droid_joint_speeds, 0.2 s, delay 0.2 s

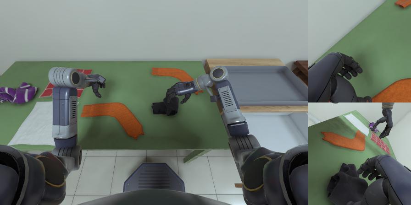R joints 41 40 -48 82 81 -93 -69, 468 -116 882, 0 25 -97, 0 97 25, 62, tips 15 8 124, 21 85 126, 4 85 125, -13 86 122, -27 88 109. L joints 46 33 -39 105 23 -92 4, 512 283 916, 0 0 -100, -100 0 0, 53, tips 15 -13 125, 21 -81 126, 4 -81 125, -13 -81 122, -27 -83 109. Torso joints 562. Base. Head 0 56. Camera 104 0 1411, 56 0 -83, 0 -100 0

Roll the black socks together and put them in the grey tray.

[0.05, -0.14, 0.01, -0.07, -0.03, 0.08, -0.13, 0.35, 0.000, 0.000, 0.000, 0.000, 0.000, 0.000, 0.000, 0.000, 0.000, 0.000, 0.000, 0.000, 0.000, 0.000, 0.000, 0.22, 0.00, 0.13, 0.02, 0.16, -0.08, -0.27, 0.45, 0.000, 0.000, 0.000, 0.000, 0.000, 0.000, 0.000, 0.000, 0.000, 0.000, 0.000, 0.000, 0.000, 0.000, 0.000, 0.000, 0.000, 0.000, 0.00, 0.00, 0.00]
